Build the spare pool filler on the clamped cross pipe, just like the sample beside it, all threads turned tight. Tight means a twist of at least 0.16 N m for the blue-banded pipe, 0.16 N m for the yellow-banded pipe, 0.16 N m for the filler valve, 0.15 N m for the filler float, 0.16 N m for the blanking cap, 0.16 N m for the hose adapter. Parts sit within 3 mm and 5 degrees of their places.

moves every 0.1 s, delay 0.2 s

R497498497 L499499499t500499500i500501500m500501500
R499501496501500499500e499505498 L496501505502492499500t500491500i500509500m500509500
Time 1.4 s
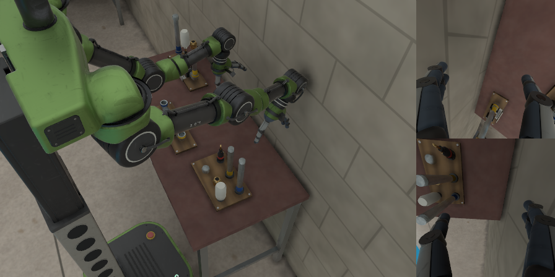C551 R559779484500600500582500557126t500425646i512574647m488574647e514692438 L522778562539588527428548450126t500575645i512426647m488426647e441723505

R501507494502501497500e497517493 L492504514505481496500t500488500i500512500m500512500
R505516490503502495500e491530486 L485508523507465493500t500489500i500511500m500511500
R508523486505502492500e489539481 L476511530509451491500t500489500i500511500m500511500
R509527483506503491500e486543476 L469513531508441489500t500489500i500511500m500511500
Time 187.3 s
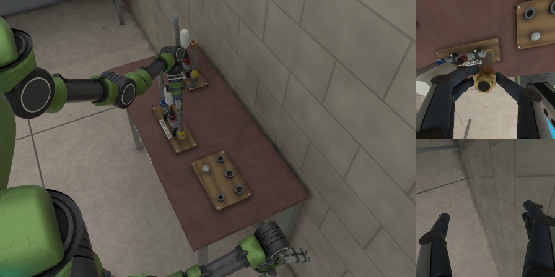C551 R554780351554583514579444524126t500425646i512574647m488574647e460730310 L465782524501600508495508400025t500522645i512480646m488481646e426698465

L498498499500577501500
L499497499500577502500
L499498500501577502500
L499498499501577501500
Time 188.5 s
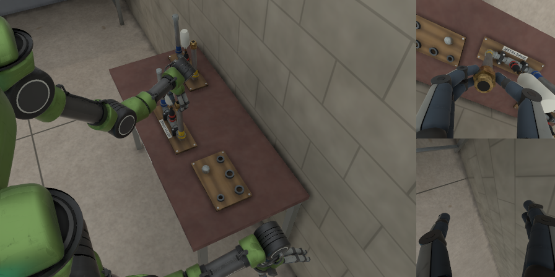C551 R554780351554583514580444524126t500425646i512574647m488574647e460730310 L465782524504600492448509585025t500522645i512480646m488481646e422717443

L500497499502567499500
L500497499502556499500
L500497499502537499500
hold
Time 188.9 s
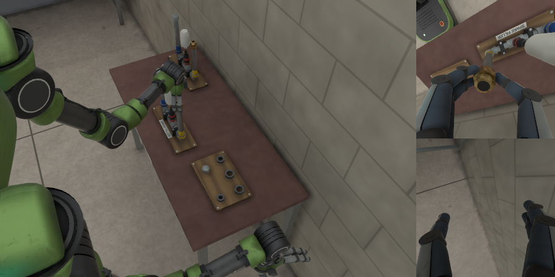C551 R554780351554583514580444524126t500425646i512574647m488574647e460730310 L465783524497600492528508596025t500522645i512480646m488481646e416722438

hold
L499497499
hold
hold
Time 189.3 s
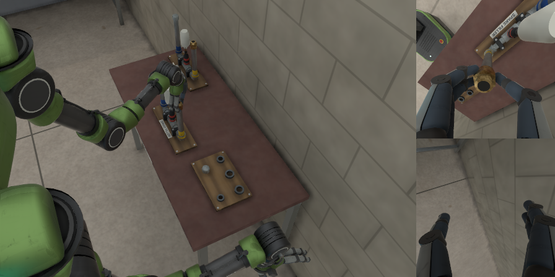C551 R554780351554583514580444524126t500425646i512574647m488574647e460730310 L465782524497600493538507592025t500522645i512480646m488480646e415722437

Lt500487496i500509497m500509497
L499497498500498500500t500501500i500501500m500501500
L499498498500486500500t500502500i500499500m500499500
L499498498500471500500t500502500i500497500m500497500
L499498499500452500500t500502500i500496500m500496500
L499499499500438500500t500505500i500493500m500493500
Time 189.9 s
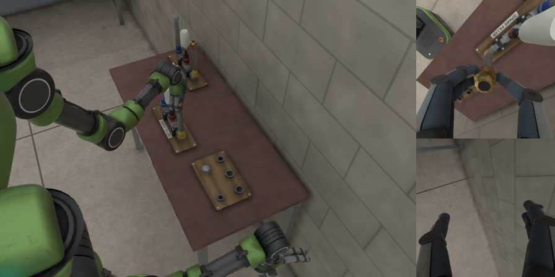C551 R554780351554583514579444524126t500425646i512574647m488574647e460730310 L464782524498600493527507596030t500526645i512478646m488478646e415722438

L499499499501429500500t500506500i500494500m500494500
L499499499501425500500t500504500
L499498499501424501500t500501500
L499498499501424501500
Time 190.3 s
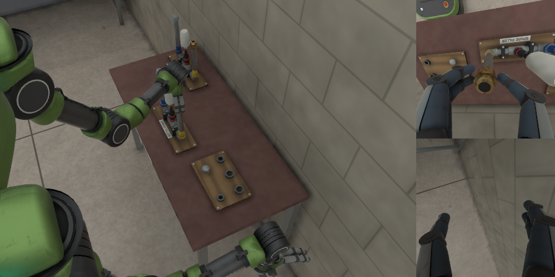C551 R554780351554583514579444524126t500425646i512574647m488574647e460730310 L464782524504600493457508590042t500531645i512472646m488472646e420718441

L499498499501424501500
L499498499501424501500
L499498499500423501500
L499498498500424501500
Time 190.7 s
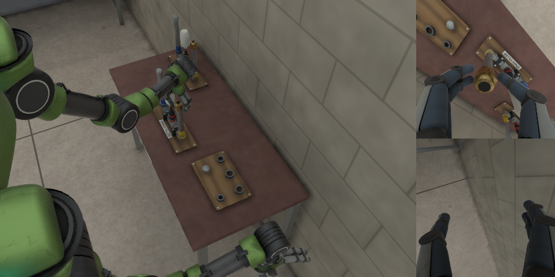C551 R554780351554583514579444524126t500425646i512574647m488574647e460730310 L465782524508600498404508527042t500531645i512471646m488471646e428710450

L498497498499424501500
L498498498499424500500
L498497498499424500500
L498498497499423500500
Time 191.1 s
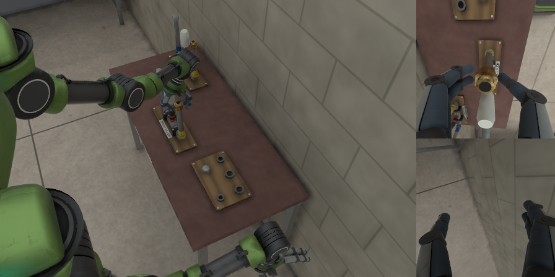C551 R554780351554583514579444524126t500425646i512574647m488574647e460730310 L465782524507600504416508446042t500531645i512471646m488471646e432697462

L498497497499423500500
L499498497499423500500
L499498497499424500500
L499498497499424500500
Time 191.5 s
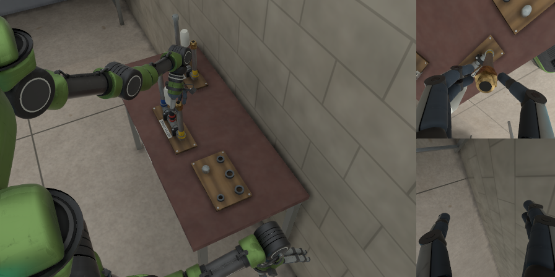C551 R554780351554583514579444524126t500425646i512574647m488574647e460730310 L465782524501600508485508401042t500531645i512471646m488471646e427696465

L499498497500424499500
L499499497500424499500
L500499497500424499500
L500498498500424499500
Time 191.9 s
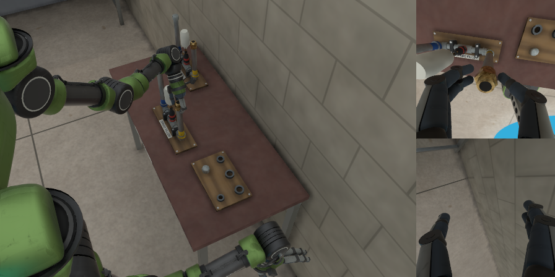C551 R554780351554583514579444524126t500425646i512574647m488574647e460730310 L465782524495600506564508423042t500531645i512471646m488471646e419708458

L500498498500424499500
L500499498500424499500
L500499498500424499500
L500499499501425499500
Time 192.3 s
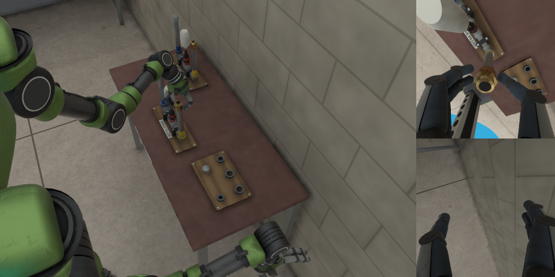C551 R554780351554583514579444524126t500425646i512574647m488574647e460730310 L464782524492600500600508497042t500531645i512471646m488471646e414717447

L501498499501433499500
L501498499502445499500
L501498499501464499500
L501499499501481499500
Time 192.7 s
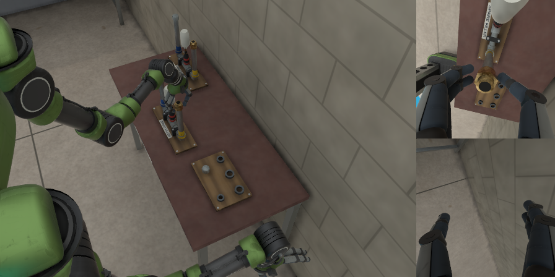C551 R554780351554583514579444524126t500425646i512574647m488574647e460730310 L464782524494600495574508567042t500531645i512471646m488471646e413722439

L500499499
hold
hold
hold
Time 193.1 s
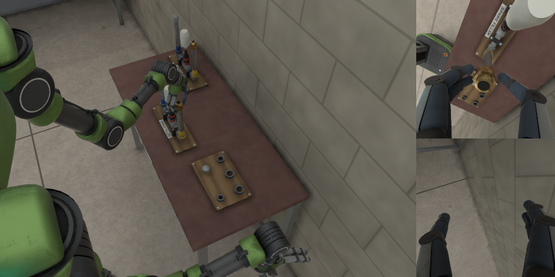C551 R554780351554583514579444524126t500425646i512574647m488574647e460730310 L465782524496600495562507578042t500531645i512471646m488471646e413722438

Lt500496500i500504500m500505500
hold
Lt500496500i500504500
Lt500496500i500504500m500505500
Lt500496500i500504500m500505500
L499499498500502500500t500496500i500504500
L499499498500514500500t500501500i500504500m500499500
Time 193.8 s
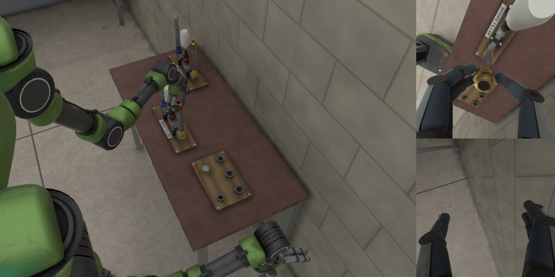C551 R554780351554583514579444524126t500425646i512574647m488574647e460730310 L465782524496600495562507578032t500525645i512476646m488477646e413722438

L499499498500529500500i500504500m500499500
L499499498500548500500t500495499i500502500m500504499
L500499498500562500500t500484495i500508497m500512496
L500499498500571500500t500480493i500512496m500515495
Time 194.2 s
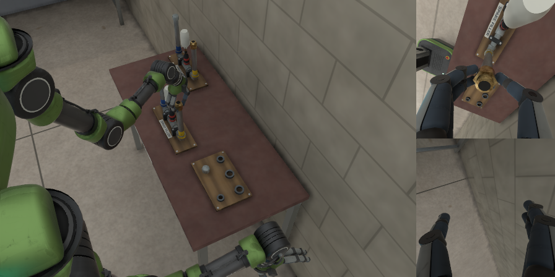C551 R554780351554583514579444524126t500425646i512574647m488574647e460730310 L464782524494600495575507566031t500526645i512479646m488477647e413722439

L500499498500575499500t500479492i500513495m500515495
L499498497500576499500t500478491i500514494m500516494
L499498497499577499500t500476490i500516494m500518494
L499498497499577499500
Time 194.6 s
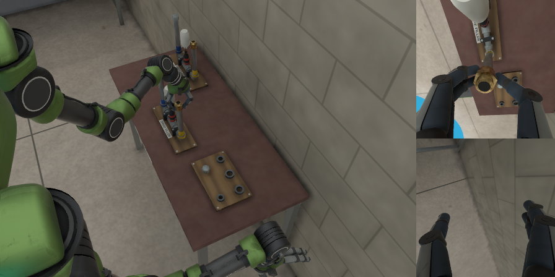C551 R554780351554583514580444524126t500425646i512574647m488574647e460730310 L465782524492600501600508496025t500523644i512481646m488481646e414717448

L498498498499577500500
L498498498499576500500
L498498498499576500500
L498498498499576501500
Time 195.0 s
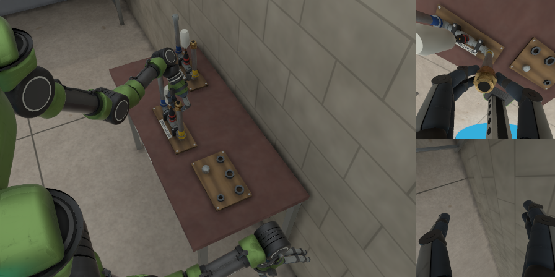C551 R554780351554583514580444524126t500425646i512574647m488574647e460730310 L465783524495600507562508422025t500523644i512481645m488481646e420707459

L497498498499577501500
L497498498500577501500
L497498498500577501500
L497498499500577501500
